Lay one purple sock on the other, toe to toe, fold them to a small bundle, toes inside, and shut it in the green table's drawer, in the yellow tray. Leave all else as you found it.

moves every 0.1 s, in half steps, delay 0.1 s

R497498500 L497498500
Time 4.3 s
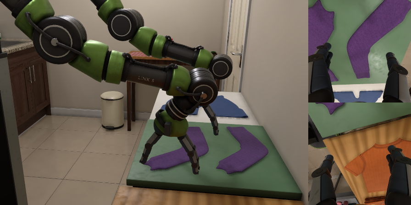C518 R514604429500600500597500474126t500425646i512574647m488574647e449520420 L539604490500600500403500526126t500575645i512426647m488426647e478518506

B500504500
B500514500
L497496503 B500527500
B499539500
B499549500
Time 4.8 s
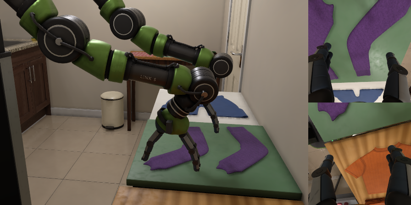C518 R516604437500600501597500474126t500425646i512574647m488574647e452520430 L542604499500600501403500526126t500575645i512426647m488426647e480518517

R498496510 B499555501
B500556501
B500554500
B500548500
B499539500
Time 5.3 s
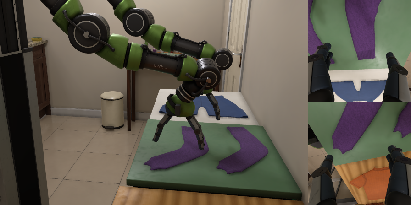C518 R524604468500600500597500474126t500425646i512574647m488574647e459520459 L550604529500600500403500526126t500575645i512426647m488426647e488518545

B499528500
B500515500
hold
hold
hold
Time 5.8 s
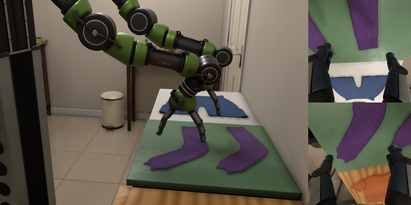C518 R526604475500600500597500474126t500425646i512574647m488574647e461520466 L551604536500600500403500526126t500575645i512426647m488426647e489518552

hold
hold
hold
hold
hold
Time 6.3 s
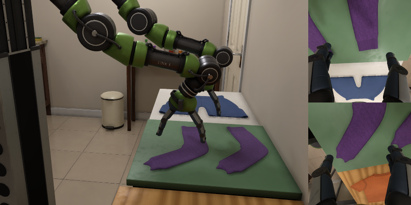C518 R526604475500600500597500474126t500425646i512574647m488574647e461520466 L551604537500600500403500526126t500575645i512426647m488426647e490518553

hold
hold
R512494492494514494500t500508500i500492500m500492500 L514492500502488493500t500491500i500509500m500509500
R529488487489526488500t500512500i500488500m500488500 L531488504503474486500t500488500i500512500m500512500
R540484481485536484500t500511500i500489500m500489500 L544484505505464482500t500489500i500511500m500511500
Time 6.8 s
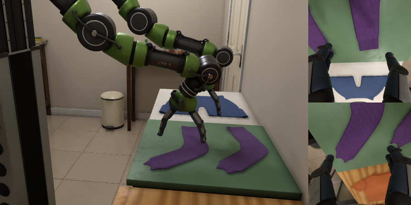C518 R528604474502600497595497468118t500432646i512566647m488566647e461520466 L554603536503600501402503520117t500568646i512434647m488434647e490517553

R543482478485540484500t500510499i500490499m500490499 L544484505506460480500t500489499i500511499m500511499
R540482478485542484500t500511500i500489500m500489500 L544482505505460482500t500489500i500511500m500511500
R537482478486542485500t500511500i500489500m500489500 L541480505503460483500t500489500i500511500m500511500
R535480478488544487500t500512500i500488500m500488500 L541478505503460483500t500488500i500512500m500512500
R535478478490544487500t500511500i500489500m500489500 L539478507502458484500t500488500i500512500m500512500
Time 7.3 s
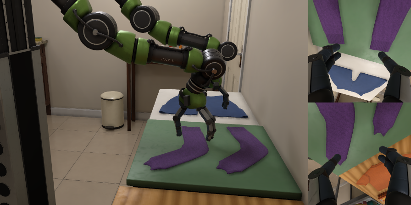C518 R538600469510598484579482442085t500448646i512550647m488550647e462519465 L564600538515599507402516491085t500552646i512450647m488450647e492515554

R532476481490544487500t500511500i500489500m500489500 L537476507500458486500t500489500i500512500m500512500
R530476482492544488500t500511500i500488500m500488500 L535476508500458486500t500488500i500512500m500512500
R529476484493544487500t500511500i500488500m500488500 L534476507499458487500t500488500i500512500m500512500
R527476485495544489500t500512500i500488500m500488500 L532476508499456487500t500488500i500512500m500512500
R526476487497544489500t500512500i500488500m500488500 L531474506499456490500t500488500i500512500m500512500
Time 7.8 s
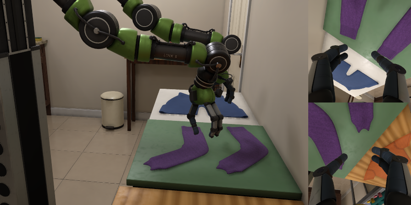C518 R545595465511596474554472421052t500465646i512533647m488533647e463518464 L573596539521597513412525460050t500534646i512467647m488467647e494514556

R526474487499544490500t500504499i500497499m500497499 L528474506497456491500t500492498i500506499m500506499
R524474488499546490500t500515496i500488497m500488497 L527474505496456493500t500497500i500503500m500503500
R523474489500546492500t500503499i500498499m500498499 L524474505496456493500t500493498i500506499m500506499
R520474492502546490500t500514496i500489498m500489498 L524474505496456493500t500483495i500513497m500513497
R521474493503546492500t500498502i500501502m500501502 L523472503494456494500t500497500i500502500m500502500
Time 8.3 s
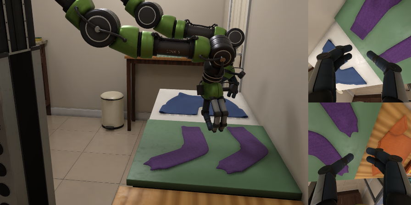C518 R551590462508595470522469407028t500478644i512523645m488523645e464517463 L580591541521596519431528433026t500521644i512478646m488478646e496512557

R520474495506544492500t500506499i500495500m500495500 L520472503493456496500t500504502i500498501m500498501
R518474496507544493500t500494502i500503501m500503501 L518472502492456497500
R518474499507544493500 L518472502490456498500
R520472501507546493500t500495502 L518470499490456498500
R521472502510544493500 L517470498489456500500
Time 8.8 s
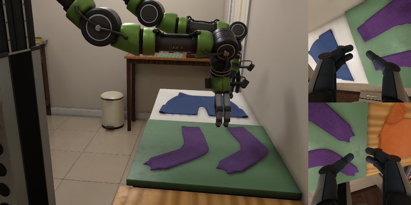C518 R556585462503596473488473404030t500476645i512523646m488523646e465516462 L585585541517597519458525413031t500524646i512477647m488477647e498510559

R520472503511544495500 L514472498489456503500
R520472503513544493500 L514470498489456503500
R518470505514544495500 L514470495487456501500
R520470506516544493500 L514468492486456502500
R521468508517542495500 L513468493484458504500
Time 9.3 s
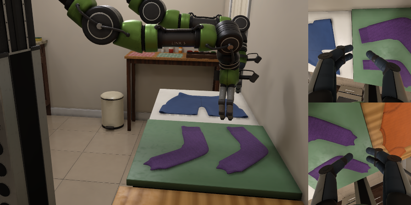C518 R561579463499598482456483412031t500475646i512523646m488523646e466515461 L589579540509599515489516402031t500525646i512477647m488477647e500508560

R521468510520542495500 L513468490483458505500
R521468510520542495500 L513468490483458505500
R522468512520542495500 L514466489481458507500
R522466512520538495500 L513466488481460507500
R515474510516526496500 L507474490
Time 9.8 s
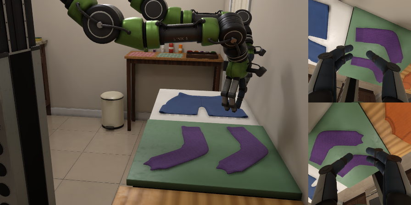C518 R566573466499600497430497428031t500475646i512523646m488523646e467514459 L592573538501600503520503402031t500525646i512477647m488477647e502506562

L500486494494486503500
hold
hold
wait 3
R496498498 L494496500
R493496498 L492494500
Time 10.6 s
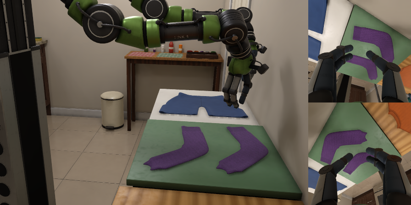C518 R567571467500600500427500432031t500475646i512523646m488523646e467514459 L593571537500600501526501403031t500525646i512477647m488477647e502506562

hold
hold
hold
hold
R497500500 L497498500
R497506500e507500499 L496504498e506498500
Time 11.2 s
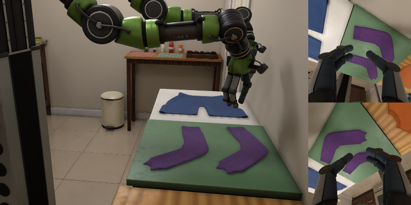C518 R567571467500600500427500432031t500475646i512523646m488523646e467514459 L592571537500600501526501403031t500525646i512477647m488477647e501506562

R497516500e507510499 L496516498e506510500
R496528498e507524499 L494528500e506524500
R496542498e507534499 L496540498e507534499
R496554498e507540499 L497552500e507538499
R497558500e507544499 L497558500e508540500
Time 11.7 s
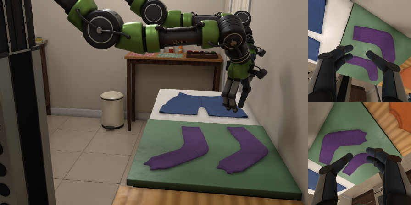C518 R567577467500600500427500432031t500475646i512523646m488523646e467521459 L592577537500600501526501403031t500525646i512477647m488477647e501513562

R497556500e507544499 L497558500e507542499
R497552500e507544499 L496552498e507544499
R496550498e507544499 L496550498e506544500
R496550498e507544499 L494550500e506544500
R496548498e506544500 L494548500e506544500
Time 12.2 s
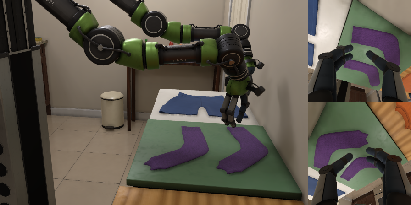C518 R567589467500600500427500432031t500475646i512523646m488523646e467532459 L592589537500600501526501403031t500525646i512477647m488477647e501524562

R497550500e506544500 L496548498e506542500
R497548500e506544500 L497546500e507542499
R497550500e506544500 L497548500e507542499
R497548500e506544500 L497548500e506544500
R497550500e506546500 L496550498e506544500
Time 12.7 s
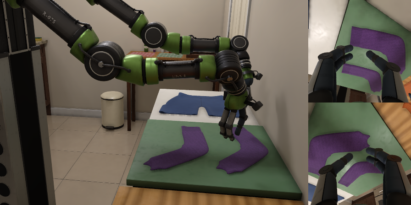C518 R567601467500600500427500432031t500475646i512523646m488523646e467543459 L592600537500600501526501403031t500525646i512477647m488477647e502535562

R496548498e506546500 L496548498e506546500
R496550498e506546500 L496550498e506544500
R496550498e506544500 L496548498e506544500
R497550500e506544500 L496548498e506544500
R497548500e506544500 L497548500e506544500
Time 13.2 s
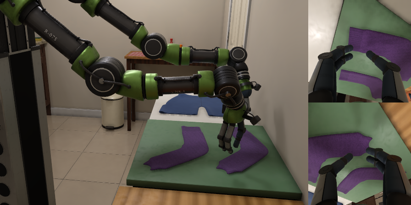C518 R567612466500600500427500432031t500475646i512523646m488523646e467554459 L592612537500600500526500403031t500525646i512477647m488477647e502546562

R497546500e506546500 L496546501e506546500
R497540500e506546500 L496540501e504546499
R497532500e506540500 L496530498e503542500
R496518498e506524500 L496518498e504524499
hold
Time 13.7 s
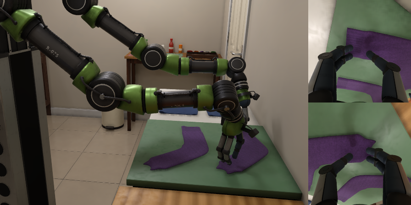C518 R567621467500600500427500432031t500475646i512523646m488523646e467565459 L592621537500600500526501403031t500525646i512477647m488477647e501557562

hold
hold
R499504499 L497502500
R503518500499500501500 L503516500
R507530502 L507528502
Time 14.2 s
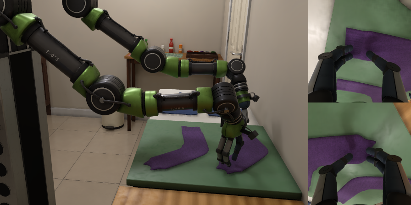C518 R567622466500600500427500432031t500475646i512523646m488523646e467564459 L592622537500600501526501403031t500525646i512477647m488477647e502557562

R504528502 L506526500
R500520500 L500518500
R496516498 L496514501t500501500
R496514498t500498500 L494512500503500500500
Ri500501501m500501501 Li500499500m500499500
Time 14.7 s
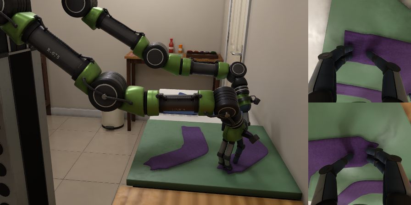C518 R568625467500600500427500432030t500476645i512523646m488523646e469562459 L594625537501600500526500403031t500524645i512477646m488477646e504553562

Rt500498501
Rt500497501 Lt500502501
hold
Lm500499501
Rt500498501
R497512500t500503501i500496501m500496501 L496512498499500501500t500497501i500504501m500504501
R500510503i500496500 L497510497
R501510504t500504500i500495500m500495500 L497510494t500496500i500505500m500505500
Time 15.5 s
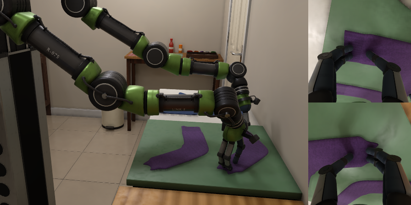C518 R568625467500600500427500432028t500477645i512522647m488522647e469562459 L594625537501600500526500403029t500523645i512477647m488477647e505552562

R501512504t500505500i500495500m500494500 L497510494499500501500t500495500i500506500m500505500
R501510504t500505500i500495500m500494500 L496510493t500495500i500506500m500505500
R500510506i500495500 L496510493t500496500m500505500
R500510506t500504500i500495500m500495500 L495510491500500500500t500495500i500505500m500505500
R500510506t500504500i500495500m500495500 L495510491t500496500i500505500m500505500
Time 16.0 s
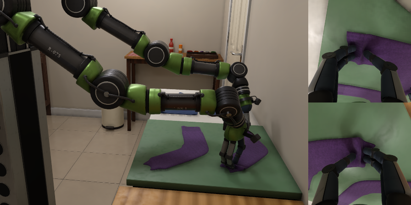C518 R569625468500600500427500432014t500484645i512515646m488515646e470560460 L594625536500600500526499403015t500517645i512485646m488484646e505551561

R500510506t500504500i500495500 L495510491t500496500m500504500
R500510506i500496500m500496500 L496508493t500496500i500504500m500504500
R501510504t500503500i500496500m500496500 L496508493t500496501i500504501m500504501
R501510504t500503501i500496501m500496501 L496510493i500504501
R500510506t500503501i500496501m500496501 L494510494t500496500i500504500m500504500
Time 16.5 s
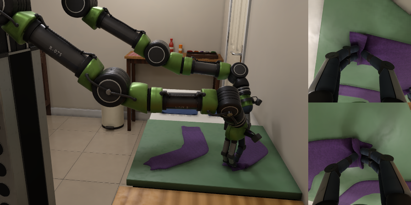C518 R571625469500600500427500432003t500489644i512509646m488509646e472559460 L595625534501600500526499403003t500510645i512490647m488490646e506550561

Rt500503501i500496500m500496500 Lt500495500i500505500m500505500
Rt500504501i500495500m500495500 L494510497i500505500m500505500
Rt500505500i500494500m500499500 Lt500501500i500506500m500505500
Rt500500499 Lt500492496i500508497m500507497
Rt500509496i500492497m500492497 Lt500479488i500517491m500517491
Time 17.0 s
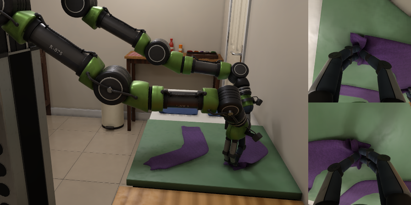C518 R571625469500600499427500432000t500492646i512506648m488507647e472558460 L595625533501600500526499403000t500509646i512494648m488493647e506549560

Rt500521489i500483491m500482492 Lt500468480i500524485m500524486
Rt500531480i500476485m500474486 Lt500468478i500525485m500525485
R494512500t500532478i500474484m500474485 L493508501t500469479i500524486m500525486
hold
Rt500531479
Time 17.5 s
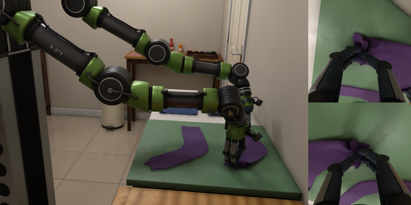C518 R571625469500600500427500432000t500494645i512503646m488505646e472558460 L595625533501600499525499403000t500507644i512496646m488494646e506549560

R494510500
R487492498 L489488500
R479464495 L482460495
R468438495 L473436492
R459422492500502500500 L462420489500502500500
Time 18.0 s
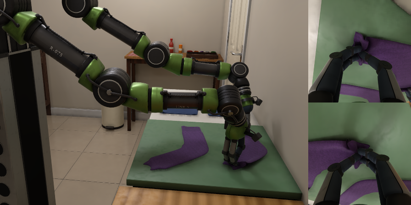C518 R570622469499600500427499432000t500494645i512503646m488505646e469563460 L594622533500600499525499403000t500507644i512497646m488494646e502556560

R442424489500508500500 L452422485500508500500
R430432484500514500500 L444430479501514501500
R418444484501520501500 L438444476501520501500
R411454482501522501500 L433454473501522501500
R407466481500518503500 L427468473501518501500
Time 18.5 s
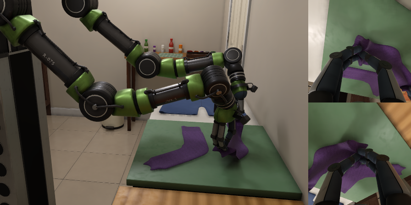C518 R556608466500600500421500439000t500494645i512503646m488505646e457574460 L583607529500600500517500401000t500507644i512497646m488494646e494565559

R401478480 L422478470
R400490479 L420488468
R400498479 L422496470
R421502484 L440500477
L465502486
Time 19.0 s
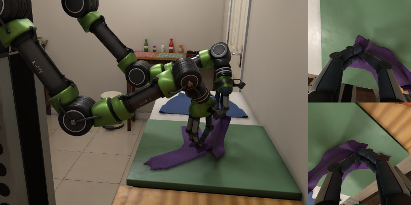C518 R536604462500600500417500444000t500494645i512503646m488505646e441585459 L567604523500600500511500401000t500507644i512497646m488494646e483575557

hold
hold
hold
R497498500
hold
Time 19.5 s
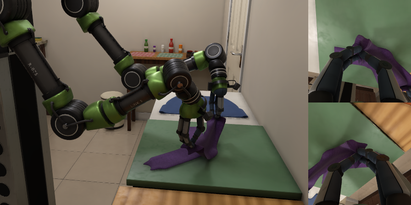C518 R532604462499600500418499443000t500494645i512503646m488505646e440585459 L565604522500600500511500401000t500507644i512497646m488494646e482576557

hold
hold
R476516512493500510500 L477516511513500502500
R453530526485502519500 L451530521525500503500
R434540538481500524500 L433542531532500505500
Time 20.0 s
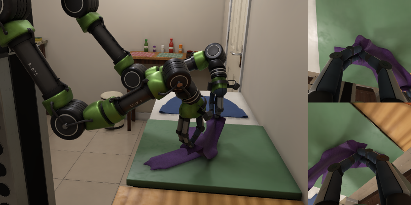C518 R530606462496600498418495444000t500494645i512503646m488505646e439586460 L563605523499600504511504401000t500507644i512497646m488494646e480577556

R427540542481500524500 L426542535531500504500
R430544539485500519500 L427544533524500502500
R438548537 L434546529516500502500
R457554530501500499500 L451552519499500499500
R475554523510500485500 L467554506482500498500
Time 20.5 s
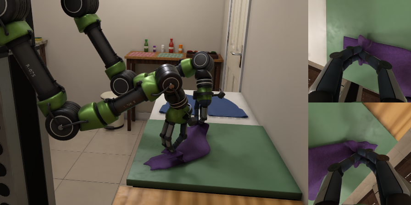C518 R516615471482598487419478445000t500494645i512503646m488505646e430590465 L548615530497598522511522403000t500507644i512497646m488494646e468585558

R487546512519500474500 L482546501468500498500
R490536507522500468500 L489534503460498496500
R490520501518500475500 L494520506470498495500
R489510497t500530480i500476485 L493512510t500470480m500524486
R486504494t500522487i500484490m500483490 L495504515t500478487i500515491m500517491
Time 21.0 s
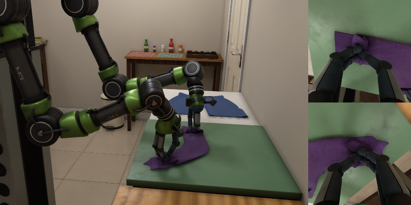C518 R514624473499600499417499444000t500494644i512503646m488505646e416594463 L545623530500600501511501401000t500507644i512497646m488494646e460589563

R482502490501500499500t500508496i500496497m500495497 L494504520t500492496i500503497m500505497
R480500488t500488501i500513500m500512500 L497502523t500512501i500485501m500488501
R478500488t500494501i500507500m500505500 L495500521t500506501i500492501m500495501
R480500488t500485501i500515500m500514500 L494498520t500516501i500484501m500486500
R482500490t500493501i500506501m500506501 L495498518t500509501i500494500m500495500
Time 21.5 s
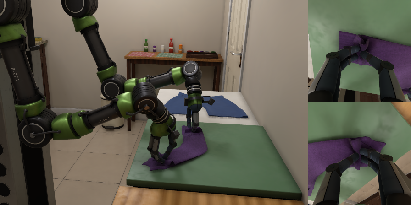C518 R510624471501600500417501444006t500488645i512511646m488511646e412595463 L544624534500600500512500401008t500513645i512488646m488488647e459590565

R486500491t500485500i500512500m500512500 L497500517t500517500i500489500m500488500
R489500494t500483499i500512500m500512500 L498500513t500518499i500489500m500489500
R493498496t500483499i500513500 Lt500517499
Rt500487499 Lt500512499m500494500
Rt500493500i500503500 Lt500506500
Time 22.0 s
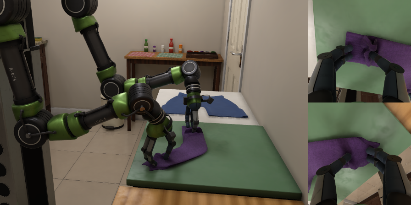C518 R508624470500600500417501444043t500467645i512527646m488526646e411595462 L544624537500600500512500401045t500536644i512473646m488474646e459590565

Rt500503500i500496500m500497500 Lt500495501
Rt500516498i500489498m500489498 Lt500491501
Rt500527493i500481495m500481495
Rt500529490i500479493m500479493 Lt500495500
Rt500518495i500485496m500486496 Lt500497500
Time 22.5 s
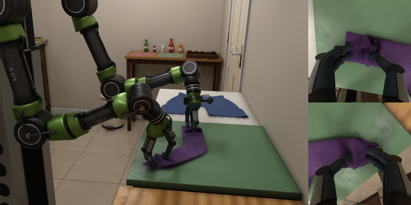C518 R508624470500600500417500444017t500482641i512516643m488515644e411595462 L544624537500600500512500401042t500531645i512472646m488472646e459590565

R500500500t500504501i500494500m500495500 L500498500t500497500
Rt500494505i500501503m500501503
Rt500493505i500503503m500503503
Rt500494504i500503503m500503503
Rt500496503i500503502 L499500501
